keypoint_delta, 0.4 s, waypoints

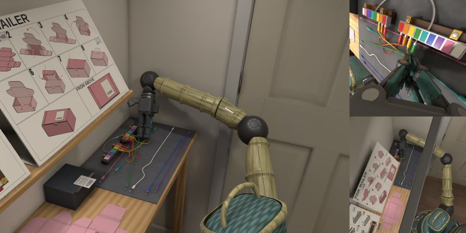R -90 725 1154, -6 81 -58, 24 58 78, 2. Base. Camera 763, 3 48 88, 100 -6 0

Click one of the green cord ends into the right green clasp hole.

R497500501501503504499498497 B500500500
